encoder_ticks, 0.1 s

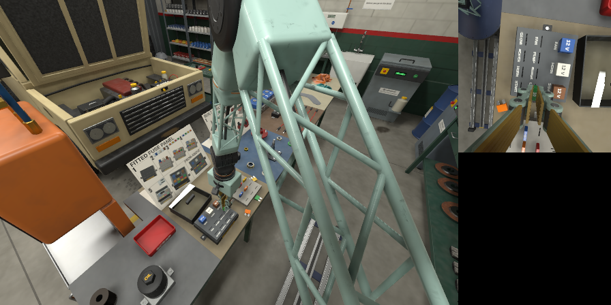R joints -55 48 115 -1 16 55, 429 565 87, 0 0 -100, 0 100 0, 7. Torso joints 295. Camera 47 260 872, 60 44 -67, 59 -80 0
1424,2595,3360,2041,2235,2679,7,295

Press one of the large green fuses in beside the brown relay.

1424,2599,3361,2039,2231,2681,0,295
